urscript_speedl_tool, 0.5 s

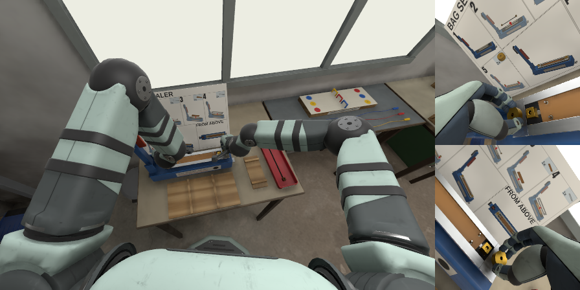R 34 654 394, -1 100 -1, -24 1 97, 17, tips 12 25 104, 20 55 105, 5 54 104, -9 34 50. L -213 654 345, 0 100 0, 66 0 -76, 17, tips 14 -25 104, 20 -54 105, 5 -55 105, -8 -34 50. Base. Head 4 57. Camera 759, 0 84 54, 100 0 0

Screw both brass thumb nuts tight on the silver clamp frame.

speedl(in_tool([0.003, 0.002, -0.001, -0.02, 0.01, 0.98]), a=5) # right
rq_move(249) # right
set_thumb([0.000, 0.000, 0.000]) # right
set_index([0.000, 0.000, 0.000]) # right
set_middle([0.000, 0.000, 0.000]) # right
set_ring([0.000, 0.004, -0.006]) # right
speedl(in_tool([-0.003, -0.002, 0.001, -0.01, 0.00, 0.97]), a=5) # left
rq_move(250) # left
set_thumb([0.000, -0.002, -0.002]) # left
set_index([0.000, 0.000, 0.000]) # left
set_middle([0.000, 0.000, 0.000]) # left
set_ring([-0.002, -0.002, -0.005]) # left
set_base([0.000, 0.000, -0.002])
set_head([0.00, 0.00])
